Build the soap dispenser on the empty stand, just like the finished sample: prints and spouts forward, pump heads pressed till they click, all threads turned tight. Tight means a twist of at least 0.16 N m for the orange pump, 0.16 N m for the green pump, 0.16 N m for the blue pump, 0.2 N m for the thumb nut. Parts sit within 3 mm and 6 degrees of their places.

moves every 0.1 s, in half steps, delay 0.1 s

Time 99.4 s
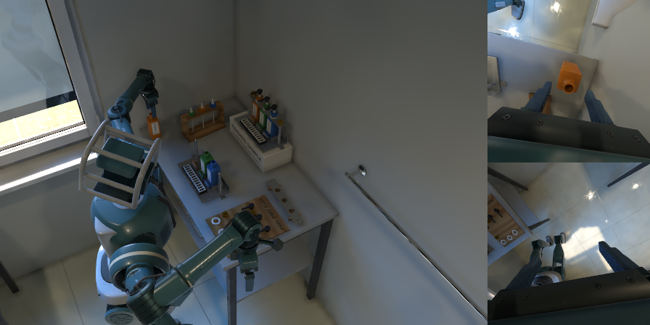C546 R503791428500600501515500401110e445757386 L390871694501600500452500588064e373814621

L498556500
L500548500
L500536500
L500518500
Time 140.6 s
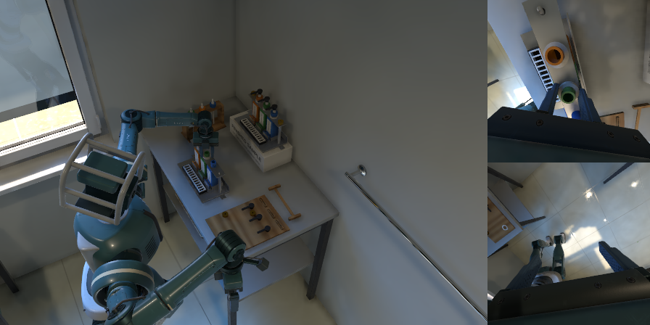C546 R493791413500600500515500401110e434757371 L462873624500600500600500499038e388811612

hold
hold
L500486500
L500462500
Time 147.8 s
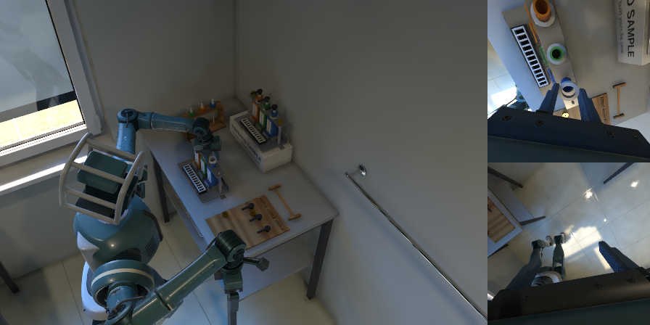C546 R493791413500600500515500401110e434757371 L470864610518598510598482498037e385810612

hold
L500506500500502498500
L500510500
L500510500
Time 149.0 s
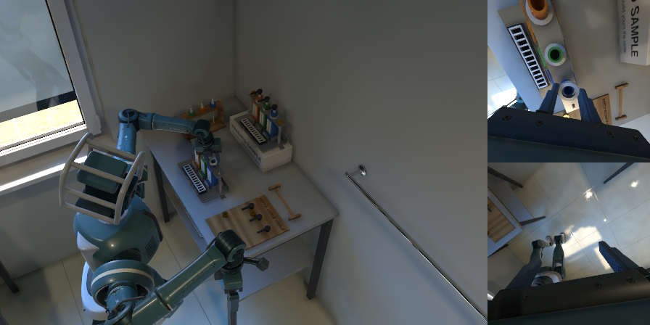C546 R493791413500600500515500401110e434757371 L470867610516598509599484497037e386810612

L500508498490500519500
L500508500490500519500
L498510500491500515500
L498518500495500509500
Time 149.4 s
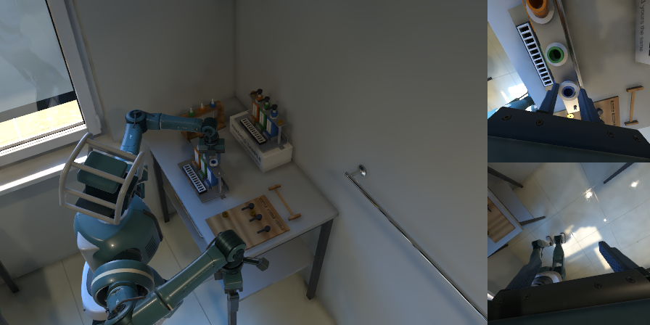C546 R493791413500600500515500401110e434757371 L470869610503600501600497498037e393812613

L500526500
L500518500
L500506500
hold
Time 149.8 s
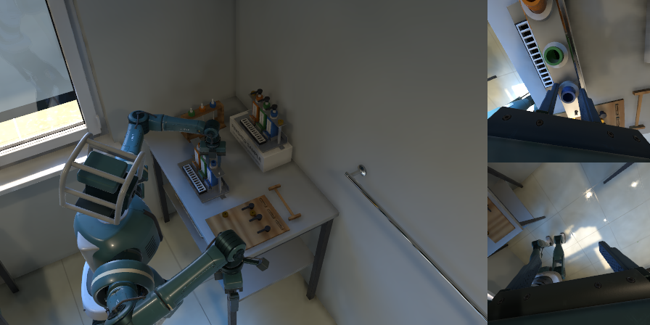C546 R493791413500600500515500401110e434757371 L470873610500600500600500498037e395813613

hold
L500500500500500500510
L500500500500500500507
hold
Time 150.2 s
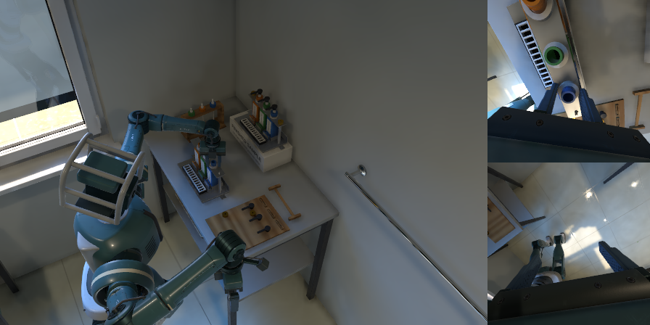C546 R493791413500600500515500401110e434757371 L470873610500600500600500498045e395813613

hold
L500486500
L500460500
L503448490500488500500
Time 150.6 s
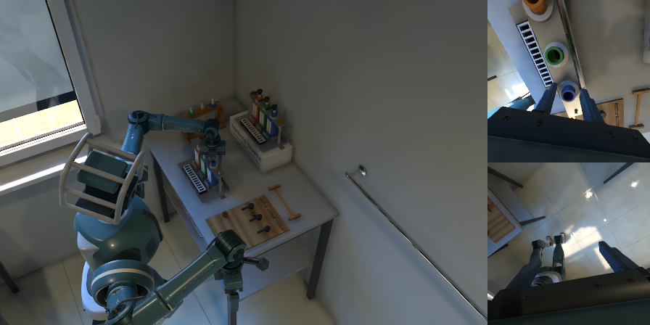C546 R493791413500600500515500401110e434757371 L470871610500600500600500498044e395813613

L507456471500464500500
L513476452500440500500
Re498500500 L518496440500422500500e526496499
L521510432500412500495
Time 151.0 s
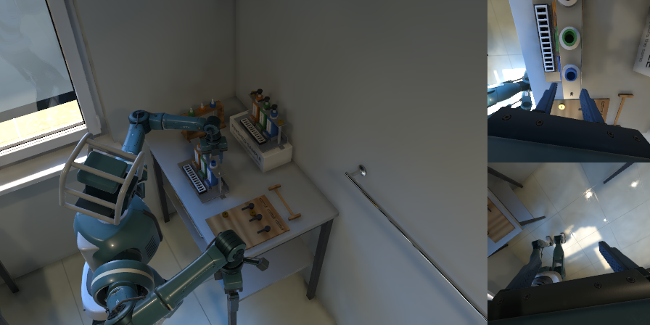C546 R493791413500600500515500401110e434757371 L472863603501600500595499530044e397813613

L521518430500408500500
L519530430498408500500
L519534430498408500500
L519540430500408500500
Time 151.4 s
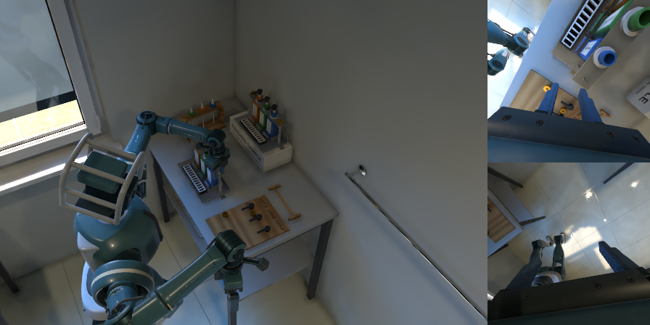C546 R493791413500600500515500401110e434756371 L477868588501600500555500584039e404813612

L521546430500408500500
L521556430500408500500
L519566430500408500500e555524483
L516572438500420500500e547524483
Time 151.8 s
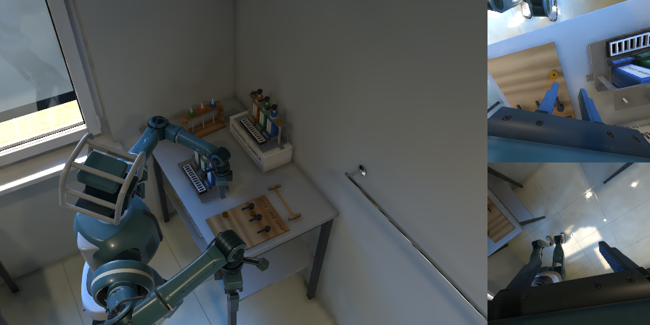C546 R493791413500600500515500401110e434756371 L481879572500600500489500599039e415818610

L514570456500442500500
L508560475500464500500
L503542490498482498500
L500524496
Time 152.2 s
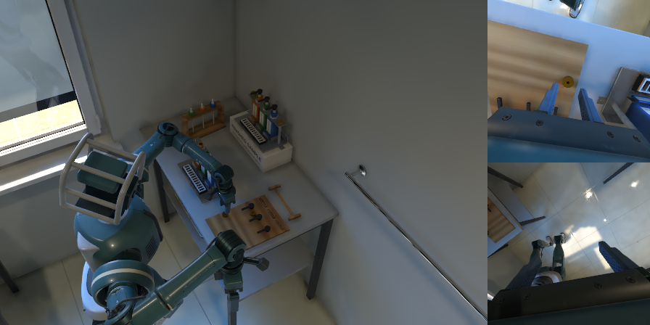C546 R493791413500600500515500401110e434756371 L484893564500600500452500588039e423823606

L500514498
hold
hold
L500500500
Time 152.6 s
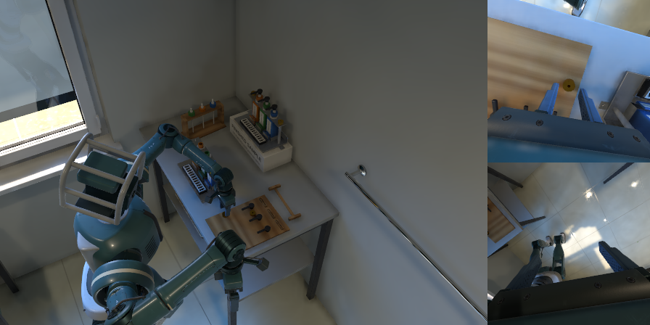C546 R493791413500600500515500401110e434756371 L484896563501600499452501587039e423825606

hold
hold
hold
L500520502502500500500
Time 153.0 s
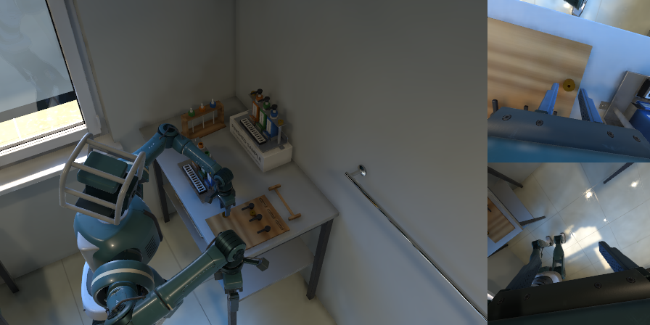C546 R493791413500600500515500401110e434756371 L484896563501600499452501588039e423825606

L500538502502498500500
L500538502
L500528500
L500514500
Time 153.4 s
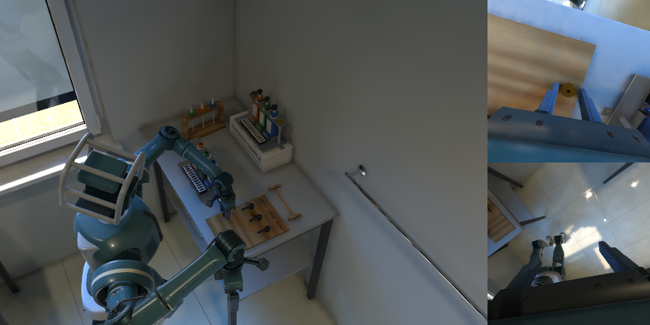C546 R493791413500600500515500401110e434756371 L484902564501600500451500587039e424827605

hold
hold
L500500500500500500475
hold
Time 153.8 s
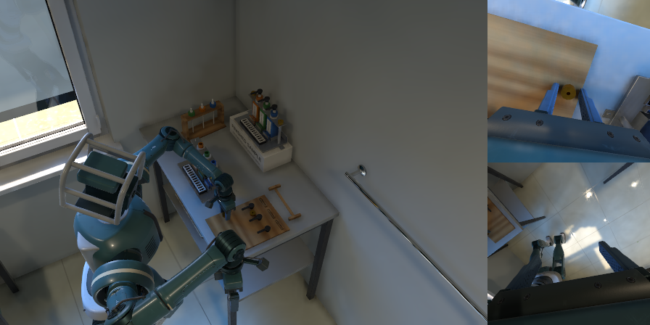C546 R493791413500600500515500401110e434756371 L484904564501600500451500587035e424828605

hold
hold
hold
hold
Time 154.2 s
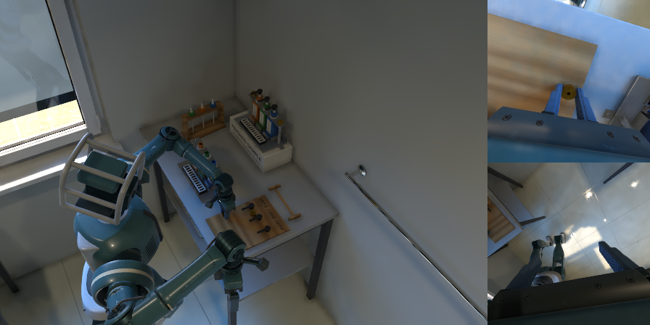C546 R493791413500600500515500401110e434756371 L484904564501600500451500587026e424828605

L500472500
L498440504500496500500
L494414517500486500500
L487400531500474500500
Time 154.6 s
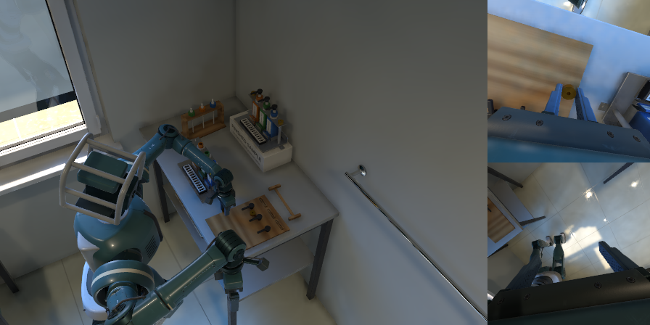C546 R493791413500600500515500401110e434756371 L483895564501600500449500586026e423826606

L479400550500458502500
L472410565500444502500
L468424580500434502500
L464436588500426500500
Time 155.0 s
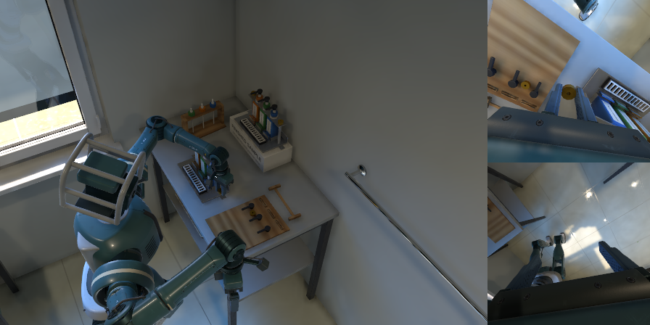C546 R493791413500600500515500401110e434756371 L478874576501600500422500563026e413818610

L461450594500418500500
L460460600500414502500
L458468605500412502500
L456474605500410500500
